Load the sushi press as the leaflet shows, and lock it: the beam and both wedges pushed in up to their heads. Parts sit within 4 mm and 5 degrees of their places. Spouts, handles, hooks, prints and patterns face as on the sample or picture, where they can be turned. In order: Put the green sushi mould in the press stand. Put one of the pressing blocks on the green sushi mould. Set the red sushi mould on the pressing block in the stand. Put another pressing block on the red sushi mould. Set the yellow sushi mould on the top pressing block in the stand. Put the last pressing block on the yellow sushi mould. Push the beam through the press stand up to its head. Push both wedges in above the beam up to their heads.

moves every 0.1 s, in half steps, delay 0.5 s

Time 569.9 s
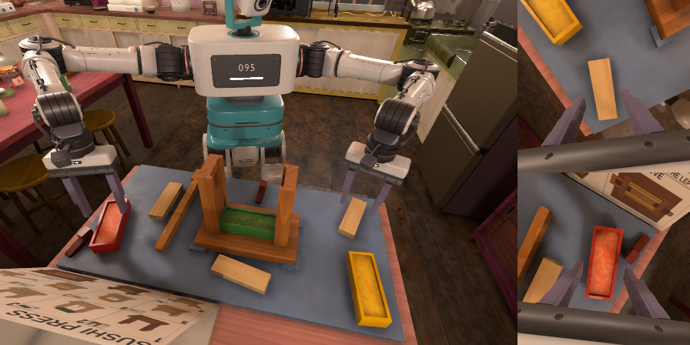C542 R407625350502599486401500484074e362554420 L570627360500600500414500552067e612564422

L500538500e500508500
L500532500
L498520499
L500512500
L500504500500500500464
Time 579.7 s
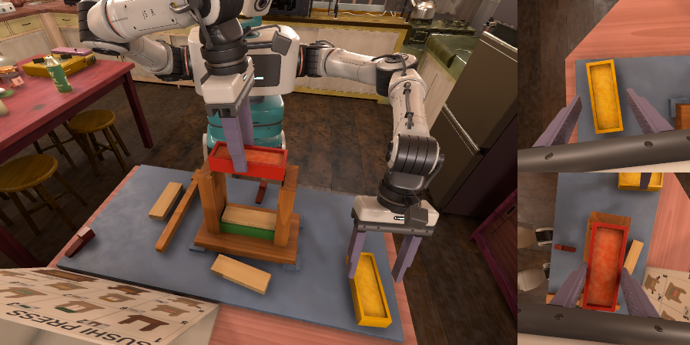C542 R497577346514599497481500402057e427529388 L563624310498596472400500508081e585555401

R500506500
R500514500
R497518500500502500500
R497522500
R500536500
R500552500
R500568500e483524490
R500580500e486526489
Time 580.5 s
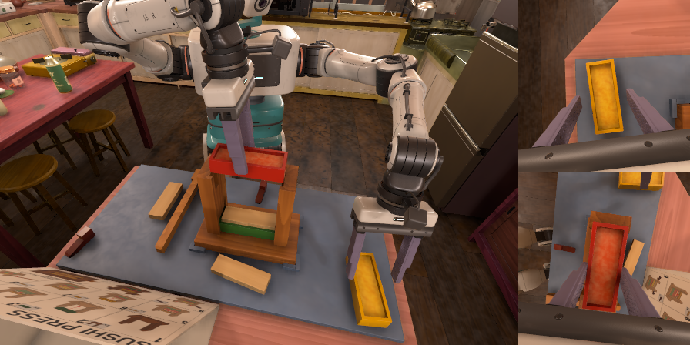C542 R497580346514599497481500402057e426530387 L563625310498596472400500508081e585555401

R500584500e487532488
R500584500e488534489
R500572500e490530490
R499560502e494526491
R499542502e496518495
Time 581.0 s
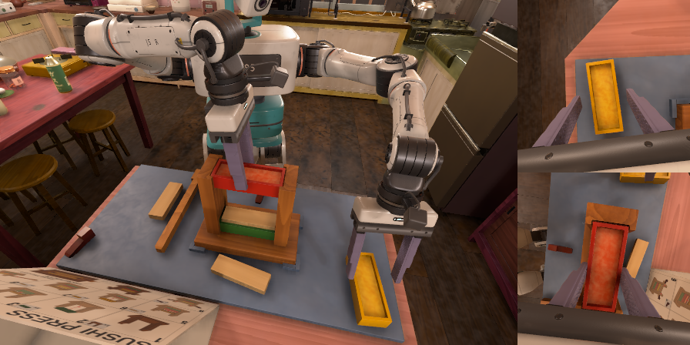C542 R497591346514599497480500402057e423535385 L563625310498596472400500508081e585555401

R500526500e498514496
R500512500e498506499
R500506500
hold
hold
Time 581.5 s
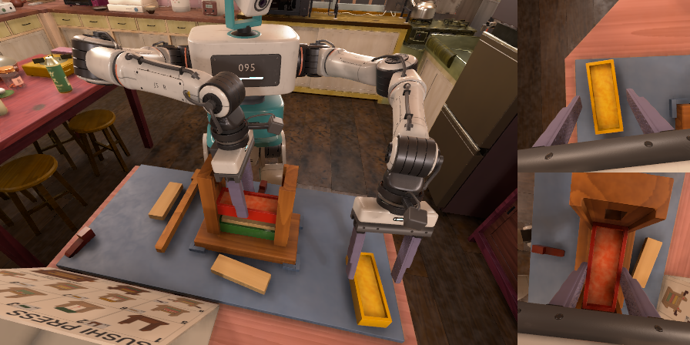C542 R497614346514599497480500402057e420544382 L563625310498596472400500508081e585555401

hold
hold
hold
R500500500
hold
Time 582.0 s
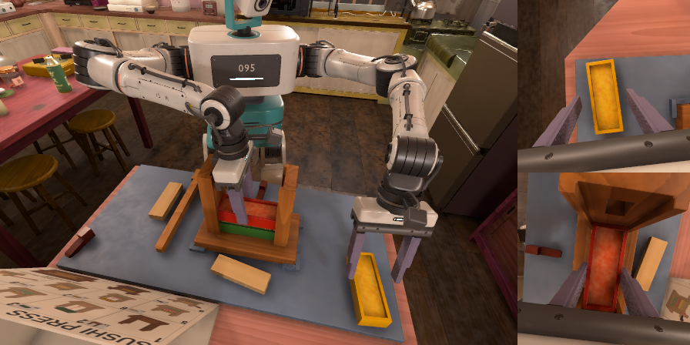C542 R497617346514599497480500402057e420545381 L563625310498596472400500508081e585555401

hold
R500502500500500500516
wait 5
R500492500
R500480500
R501456496
R501428486500504500500
R499422462500508500480e524470508
R497438430500510500500e543482502
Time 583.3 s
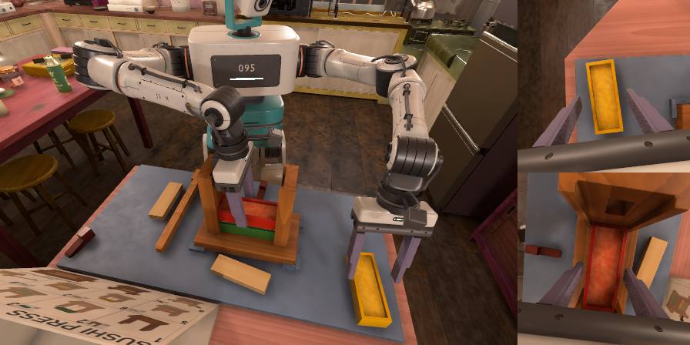C542 R497617346514599497480500402073e420545381 L563625310498596472400500508081e585555401

R496480412500512500500e553508492
R496530412500514500500e554534485
R495572424497514500500e542548484
R497594440497512500500e530554487
R498592456497510500500
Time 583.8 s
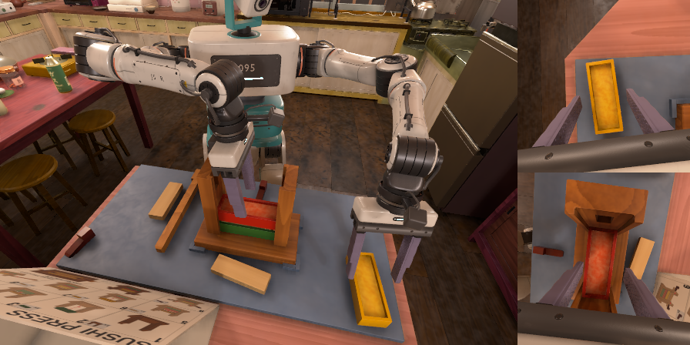C542 R497603342514599497478500403073e423540383 L563625310498596472400500508081e585555401

R500578470497508500500
R499558482
R499538492
R498520496
R498510499500502500500
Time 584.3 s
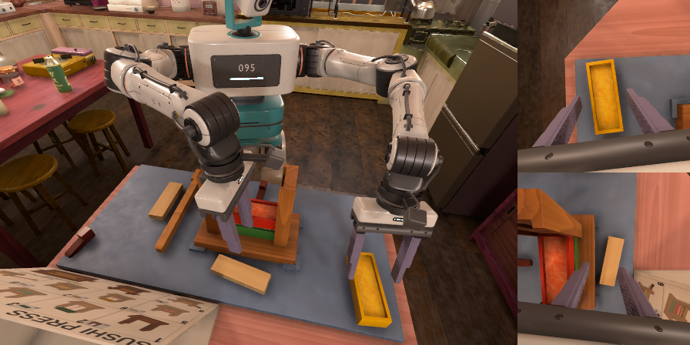C542 R496612322513599496466501406053e436549380 L563625310498596472400500508081e585555401

R500506500
hold
hold
hold
R501508498
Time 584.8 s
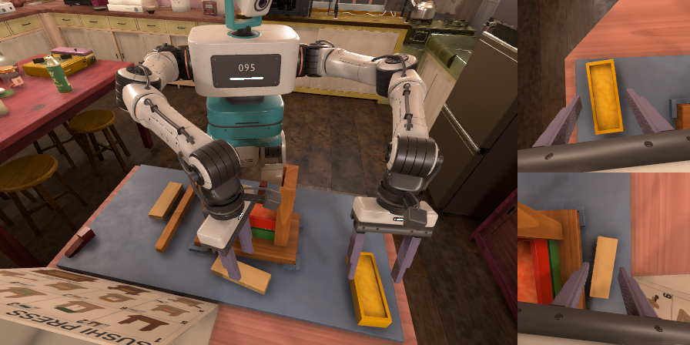C542 R495626317513599495463500407053e438557378 L563625310498596472400500508081e585555401

R501516498
R503524500
R500524500
R500526500
R500526500
R500522500
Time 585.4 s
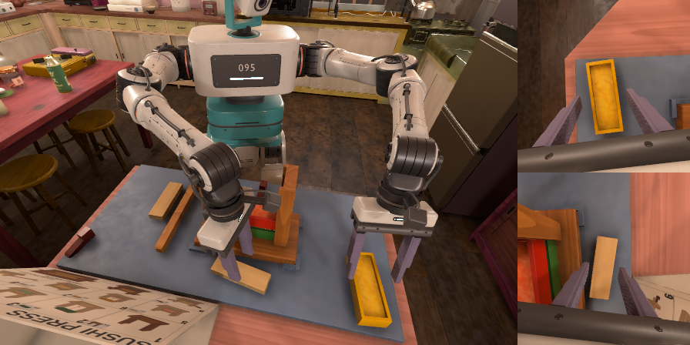C542 R495628317513599495462500407053e438558378 L563625310498596472400500508081e585555401

R500516500
R500510500
R500504500500498500477
hold
hold
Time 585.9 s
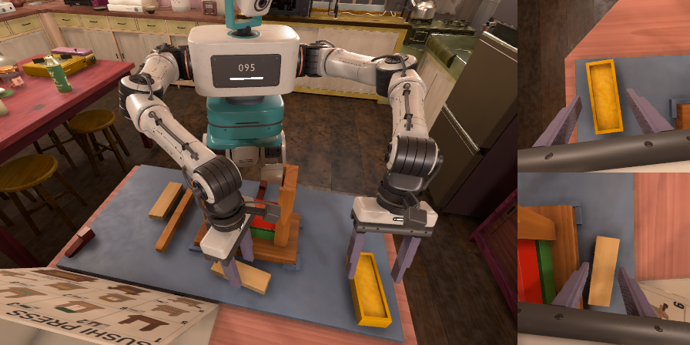C542 R496635317513599495462500407053e439562378 L563625310498596472400500508081e585555401

hold
hold
hold
R500498500
R500486500e502486501
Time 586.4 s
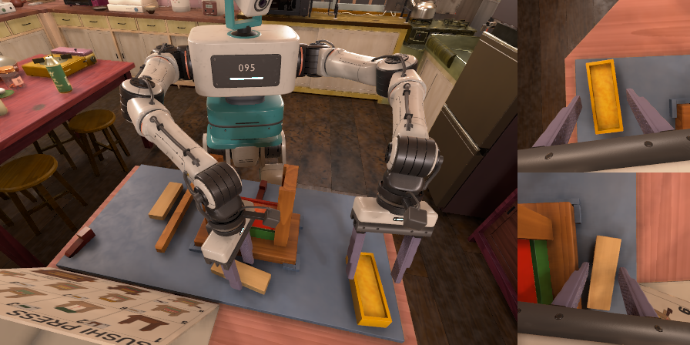C542 R496637317513599495463500407053e439563378 L563625310498596472400500508081e585555401

R499468502
R495438504
R489414504500498500500
R483396510500494500500
R478388513500492500500e483440510
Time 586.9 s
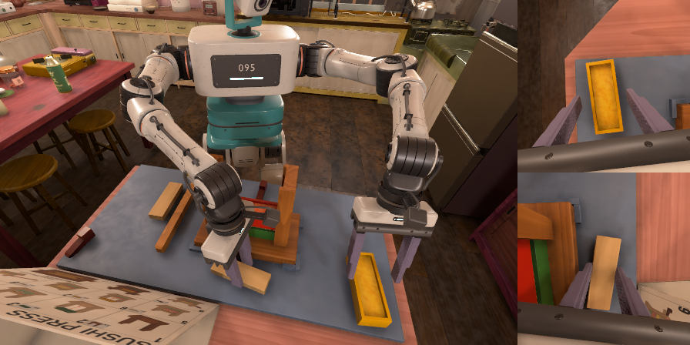C542 R496637317513599495463500407041e439563378 L563625310498596472400500508081e585555401

R474384515502492501500e486440515
R474386515502492501500e490448517
R474388515501492498500e496448515
R474390518501492498500
R482402534500492500500
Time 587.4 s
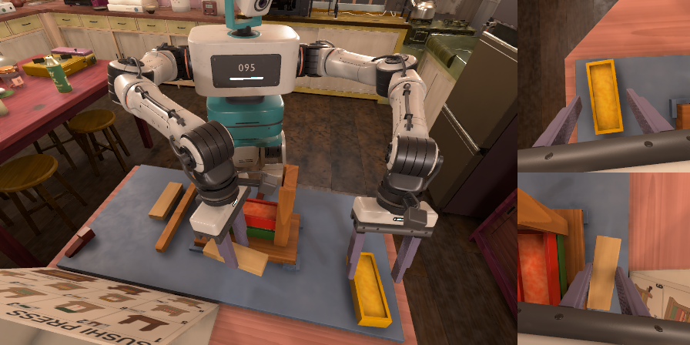C542 R493615318513599495466499406041e435553379 L563625310498596472400500508081e585555401

R496424555500492503500
R526460572502492501500
R554488581500492500500e486476512
R563500572500494500500e503482510
R554502558503494500500e512488507
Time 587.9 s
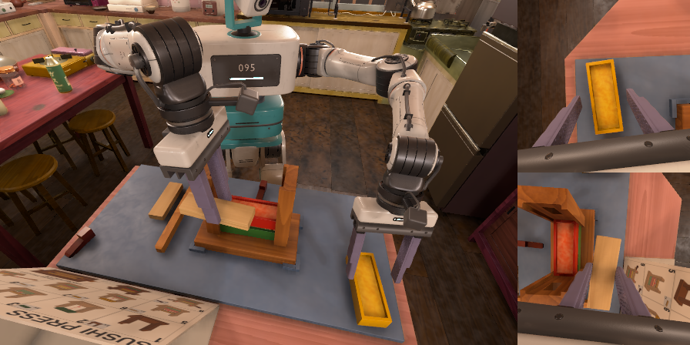C542 R486585323514599496473500404041e432538383 L563625310498596472400500508081e585555401

R537506538e509496502
R518510519
R508510506
R502508501
hold
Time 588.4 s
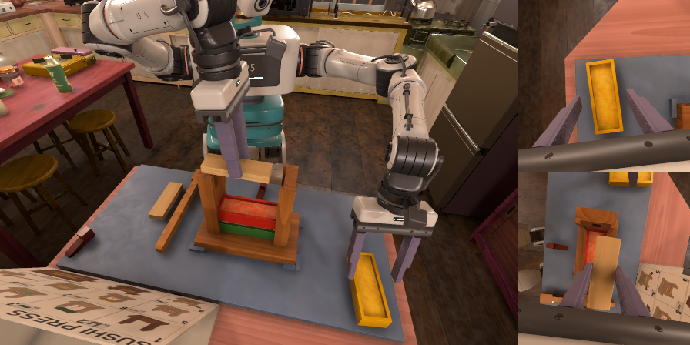C542 R497577343513599497480499402041e429529387 L563625310498596472400500508081e585555401

hold
hold
R501512498 L500512500
R500530500497498500500 L500524500
R500556500 L500536500
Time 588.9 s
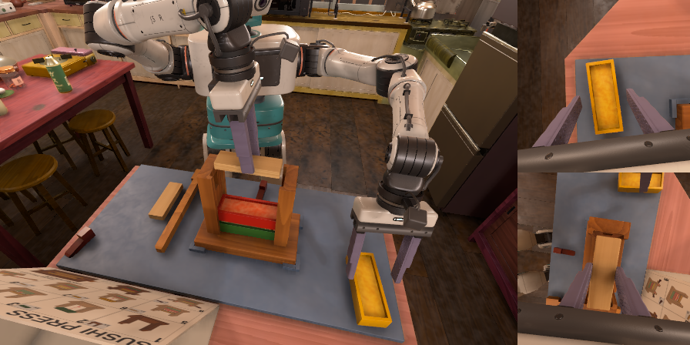C542 R500579346514599498481500402041e429530387 L563625310498596472400500508081e585555401

R500576500 L500538500
R498586499e482532487 L500532500
R500586500e486530489 L500520500
R500574500e490528490 L500510500
R500558500e492524491 L500506500500500500464
R500538500e495516494
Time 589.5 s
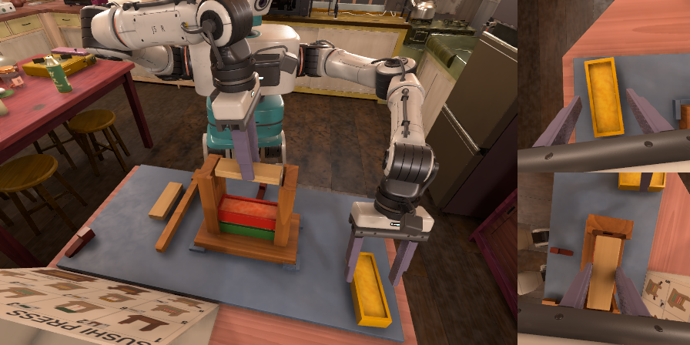C542 R500586346514599496482499402041e427532386 L563629310498596473400500508081e585557401

R500524500e497510498
R500516500
R500512500
R500508500
R500506500
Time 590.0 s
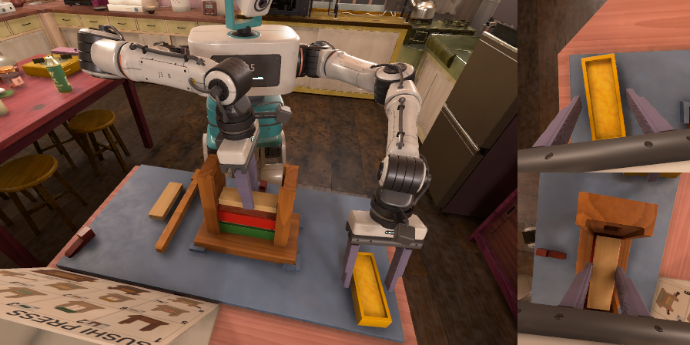C542 R500608346514599497482499402041e424541382 L563635310498596472400500508081e586560400

hold
hold
hold
R500500500500500500517 L498484499
L497464500500504500500
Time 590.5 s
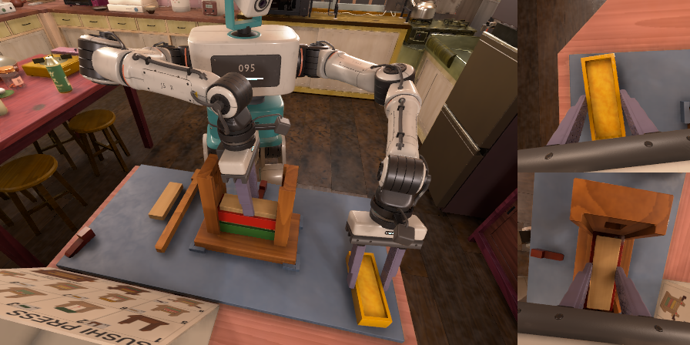C542 R500611346514599497482499402041e424543382 L563635310498596473400500508057e586560400

L489432504499512502500e504466505
L479408512500524500500e504456511
L467396518500538500500e502454511
R499496502 L456396522500548500500e497456510
R499482502 L452396524500552500500
R497462500 L451394526500554500500
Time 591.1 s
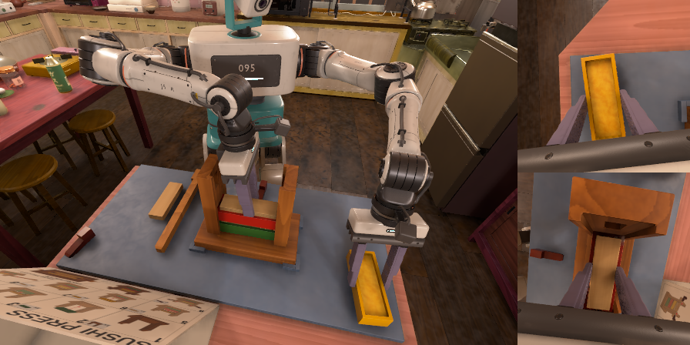C542 R500612346514599497481499402052e424543382 L563630310497596473401500510057e586557401

R489430504 L451394526500554500500
R478402509e487456520 L452396527500554500500
R466386515500498500500e481450526 L451398528500554500500
R454386521500494500500e472454527 L448406529498554499500
R433402530502480501500e451466528 L428440539498554499500
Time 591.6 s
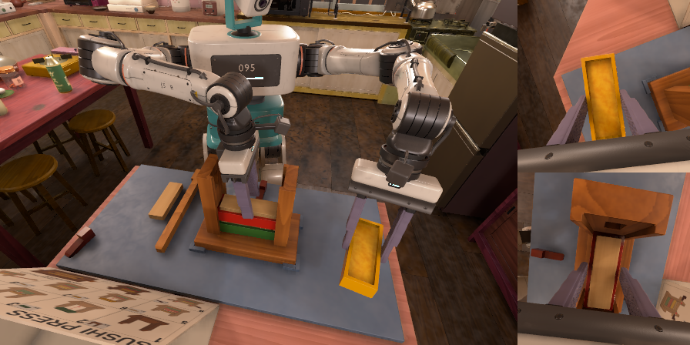C542 R500610346514599497482499402058e424542382 L554605315488596475410500544057e585547403

R412424537502464501500e430482527 L409476551500552500500
R396458545502450501500e411504526 L399496554500552500500
R388490549502438501500e402522527 L398498556500554503500
R391522548502434501500e405538526 L400500557502554501500
R402546544502432501500e415548524 L406498555500550500500
